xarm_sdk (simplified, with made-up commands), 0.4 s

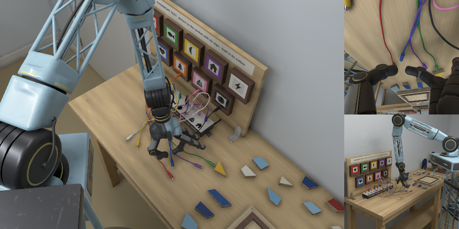R 322 -342 61, -32 -12 -94, 25 -97 4, 16, tips 0 -21 158, 30 124 157, 0 18 160, -30 124 157. Base. Camera -302 -284 1156, 60 -6 -80, -10 -99 0
arm.set_servo_cartesian([322.2, -342.5, 60.5, 177.3, 19.9, 13.4])
arm.set_gripper_position(89)
arm.move_thumb(0.0, -20.7, 157.6)
arm.move_index(30.3, 124.0, 157.3)
arm.move_middle(0.0, 18.5, 159.9)
arm.move_ring(-30.3, 124.4, 157.3)
base.move(0.0, 0.0, 0.0)

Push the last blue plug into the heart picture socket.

arm.set_servo_cartesian([323.5, -345.5, 47.5, 176.6, 19.9, 9.7])
arm.move_thumb(0.0, -21.0, 157.7)
arm.move_index(30.3, 123.5, 157.6)
arm.move_middle(0.0, 18.0, 159.8)
arm.move_ring(-30.3, 123.9, 157.6)
